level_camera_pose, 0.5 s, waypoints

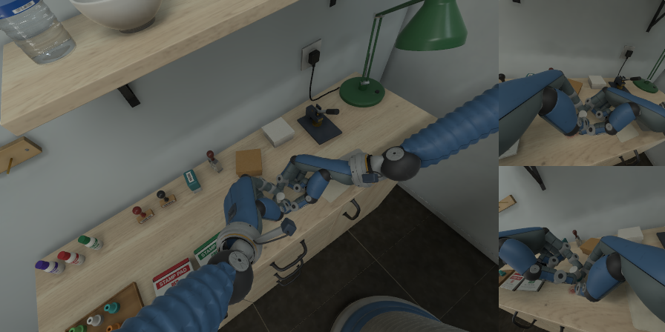R 10 648 288, -64 64 -42, -55 0 84, 5, tips 26 52 198, 29 95 200, 11 71 103, -19 67 91. L -3 601 280, 54 77 35, 54 0 -84, 5, tips 26 -50 198, 29 -94 200, 11 -70 107, -19 -66 94. Camera 1485, -12 83 54, 99 14 0
R503662322436564458445500584005t500500500i500500500m500500500r500500500 L499650320554577535554500416005t500500500i500500500m500500500r500500500

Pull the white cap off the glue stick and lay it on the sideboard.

R503662322436564458445500584000t501516495i502484495m500502499r500502498 L499647320554577535554500416000t502484495i502514496m500498494r500497495
